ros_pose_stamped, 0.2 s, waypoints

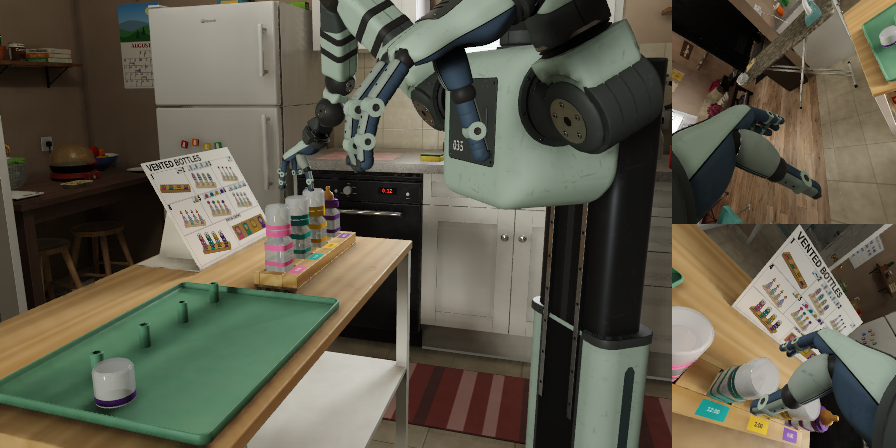R 288 -570 212, -1 0 -100, 65 -76 0, 73, tips 12 -4 104, 20 80 107, 5 82 105, -9 34 56. L 387 408 395, 0 0 -100, -100 0 0, 81, tips 13 10 103, 18 -89 104, 3 -90 105, -11 -90 102. Base. Camera 563 817 442, -25 -94 -23, -96 26 -1
right_pose: {position: {x: 0.2879, y: -0.5700, z: 0.2123}, orientation: {x: -0.938, y: -0.346, z: 0.003, w: 0.000}}
right_gripper: {position: 0.0727}
right_thumb: {thumb_x: 0.0122, thumb_y: -0.0039, thumb_z: 0.1044}
right_index: {index_x: 0.0197, index_y: 0.0803, index_z: 0.1069}
right_middle: {middle_x: 0.0050, middle_y: 0.0825, middle_z: 0.1055}
right_ring: {ring_x: -0.0086, ring_y: 0.0337, ring_z: 0.0556}
left_pose: {position: {x: 0.3872, y: 0.4079, z: 0.3946}, orientation: {x: 0.707, y: -0.707, z: -0.001, w: 0.001}}
left_gripper: {position: 0.0806}
left_thumb: {thumb_x: 0.0126, thumb_y: 0.0103, thumb_z: 0.1033}
left_index: {index_x: 0.0177, index_y: -0.0890, index_z: 0.1043}
left_middle: {middle_x: 0.0034, middle_y: -0.0895, middle_z: 0.1053}
left_ring: {ring_x: -0.0105, ring_y: -0.0901, ring_z: 0.1021}
base: {forward: 0.0000, left: 0.0000, turn_left: 0.000}

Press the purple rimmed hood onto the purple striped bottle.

right_pose: {position: {x: 0.3202, y: -0.5255, z: 0.2127}, orientation: {x: -0.924, y: -0.383, z: 0.000, w: 0.004}}
right_gripper: {position: 0.0722}
right_thumb: {thumb_x: 0.0124, thumb_y: -0.0046, thumb_z: 0.1045}
right_index: {index_x: 0.0199, index_y: 0.0824, index_z: 0.1056}
right_middle: {middle_x: 0.0051, middle_y: 0.0827, middle_z: 0.1055}
right_ring: {ring_x: -0.0087, ring_y: 0.0337, ring_z: 0.0557}
left_pose: {position: {x: 0.3868, y: 0.4081, z: 0.3947}, orientation: {x: 0.707, y: -0.707, z: -0.001, w: 0.000}}
